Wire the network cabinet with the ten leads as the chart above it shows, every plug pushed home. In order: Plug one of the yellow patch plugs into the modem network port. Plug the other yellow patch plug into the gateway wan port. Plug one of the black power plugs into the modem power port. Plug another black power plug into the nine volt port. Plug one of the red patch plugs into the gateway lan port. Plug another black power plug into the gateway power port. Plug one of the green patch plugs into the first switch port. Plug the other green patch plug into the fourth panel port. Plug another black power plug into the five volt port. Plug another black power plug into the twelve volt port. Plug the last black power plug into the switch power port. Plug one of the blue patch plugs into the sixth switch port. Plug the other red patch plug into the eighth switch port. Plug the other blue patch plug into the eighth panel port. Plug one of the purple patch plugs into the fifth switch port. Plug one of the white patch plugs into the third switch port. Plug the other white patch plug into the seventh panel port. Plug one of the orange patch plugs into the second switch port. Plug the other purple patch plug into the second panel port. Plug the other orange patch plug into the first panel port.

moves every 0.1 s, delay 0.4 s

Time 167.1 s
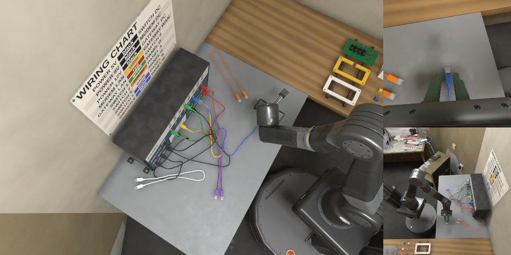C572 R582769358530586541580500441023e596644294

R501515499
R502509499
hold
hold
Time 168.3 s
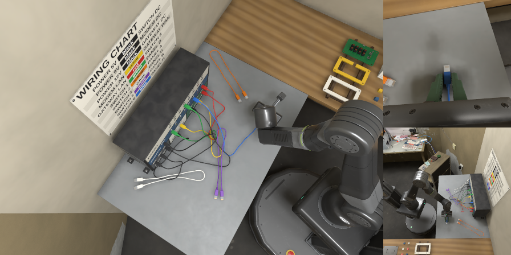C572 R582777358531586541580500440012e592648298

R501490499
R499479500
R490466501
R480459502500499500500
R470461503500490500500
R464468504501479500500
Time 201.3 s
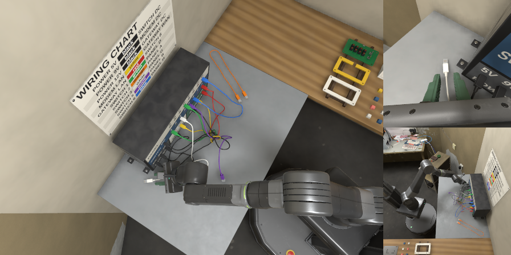C572 R463768284434575502489488599024e565659262

R489512498500501496500
R490511499500501496500
R491509499
R495504500500501499500
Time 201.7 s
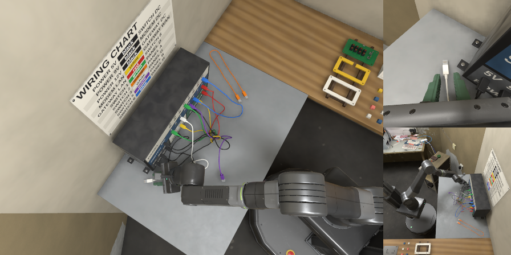C572 R460772284437577503489487599024e562663262

hold
hold
R501499499500500500476
hold
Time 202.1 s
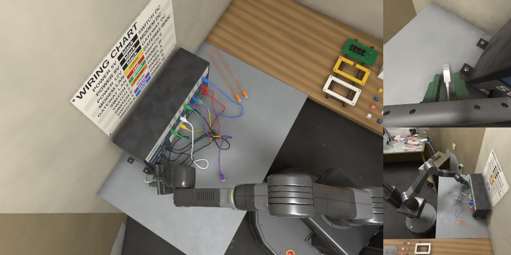C572 R455776283440580504490488599024e558668261

R501499500
hold
hold
hold
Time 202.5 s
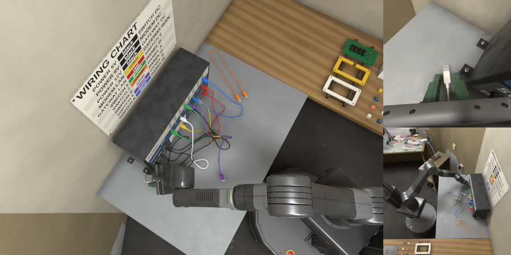C572 R455776283440580504490488599012e558668261

R508492501
R516484501
R524471499
R527461496
R522453487500501500500
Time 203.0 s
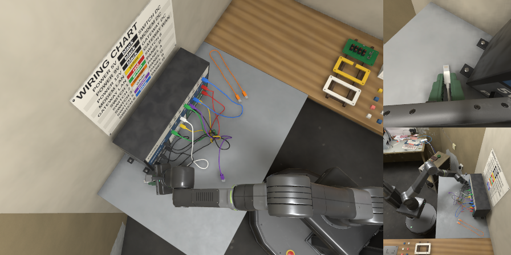C572 R456775283440580504490488599012e559667261

R514449479500503500500
R512446481499506501500
R516447492498508501500
R523455512498509501500
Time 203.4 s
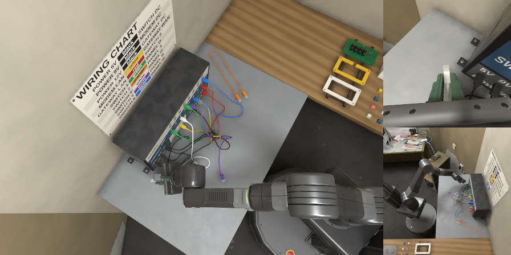C572 R466760281440580504491488599012e571654260

R529467532498509501500
R530480545498510501500
R529488550499511501500
R529492552499512501500
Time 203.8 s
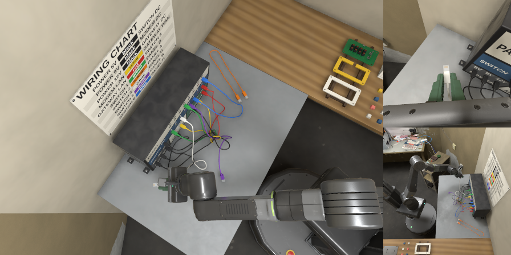C572 R474737280440579510504490599012e585643257

R530493552499512502500
R530493552498512502500
R529493553499512502500
R529493553499512502500
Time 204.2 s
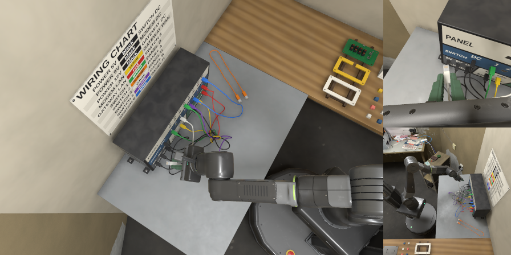C572 R487732301440578518520493598012e595638263

R529494552499512502500
R530493552499511501500
R530493552499509501500
R529492551500508501500
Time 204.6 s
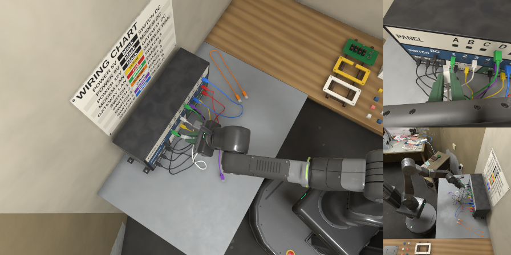C572 R498730321441577525535496594012e601635269

R528493550500507501500
R523495544500505501500
R516499536500503501500
R503506526500502500500
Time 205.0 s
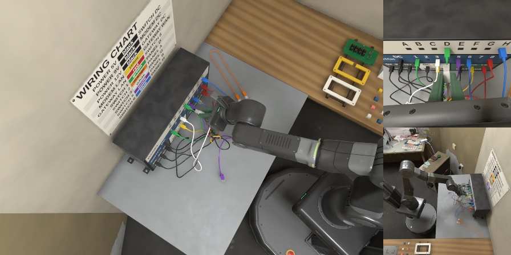C572 R511727343444576532548498588012e606634276

R491512518
R486512512
R487506508
R493501504
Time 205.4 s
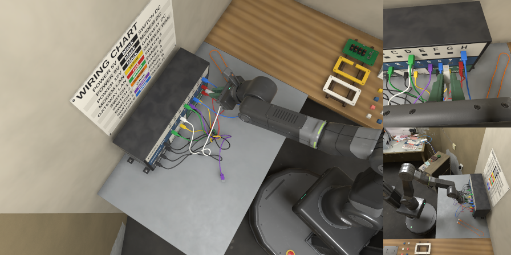C572 R517727359445576535552499585012e606636282

hold
hold
hold
hold
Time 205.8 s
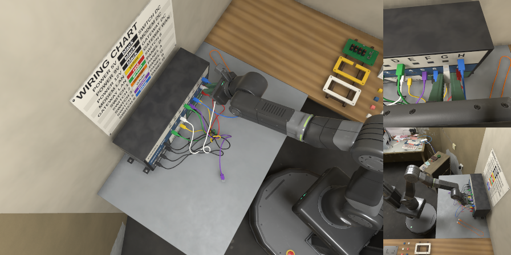C572 R512731363445576535553499585012e600639286

hold
R501500499
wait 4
R498499501501500500500
R495499502501501500500
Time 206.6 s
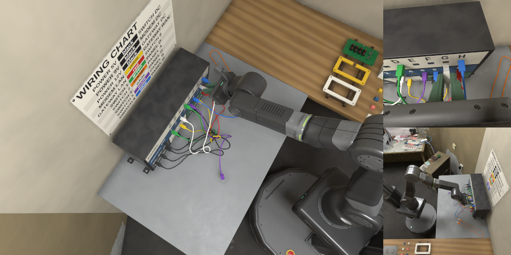C572 R512731363445576535553499585012e600639286

R494499503
R494498504
R494499504
R492499504
R492499505
R492499505
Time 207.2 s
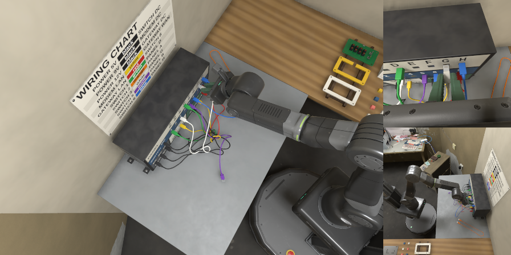C572 R509731364446576536553498584012e598640287

R491499505
R492499504
R492499504
R493500504
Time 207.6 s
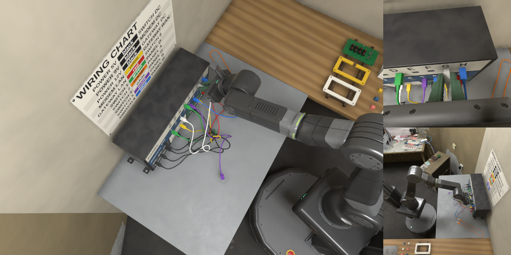C572 R508731366446577535553498585012e596642288

R497500502
R500500500
R501500499
hold
